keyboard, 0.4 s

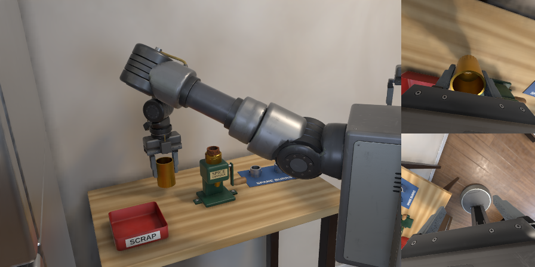R 565 323 957, 0 100 0, 91 0 -41, 110. L -143 511 1047, 1 100 -1, 92 0 38, 58. Camera 1436, -2 35 94, 100 6 0

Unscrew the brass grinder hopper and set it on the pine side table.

L> f31 x10
